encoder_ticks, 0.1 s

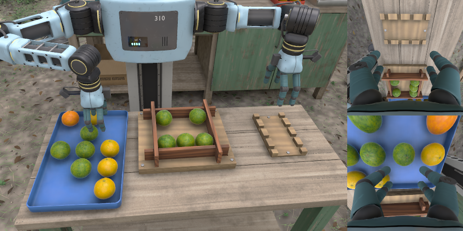R joints 88 59 -88 129 -88 91 70, 357 -176 91, -5 1 -100, -100 0 5, 57, tips 19 -37 131, 19 37 131, -19 37 131, -19 -37 131. L joints 96 86 -76 115 -81 108 30, 379 388 201, 0 0 -100, 100 1 0, 100, tips 19 58 131, 19 -58 131, -19 -58 131, -19 58 131. Torso joints 643. Base. Camera 1055 -17 692, -76 9 -65, 10 99 3
3044,2715,1052,3517,1046,3089,2849,57,19,-37,131,19,37,131,-19,37,131,-19,-37,131,3140,3029,1186,3354,1128,3278,2394,100,19,58,131,19,-58,131,-19,-58,131,-19,58,131,643,0,0,2048

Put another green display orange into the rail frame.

3032,2806,1046,3552,1003,3074,2793,57,19,-37,131,19,37,131,-19,37,131,-19,-37,131,3139,3028,1186,3353,1127,3278,2394,99,19,57,131,19,-58,131,-19,-58,131,-19,58,131,643,0,0,2048
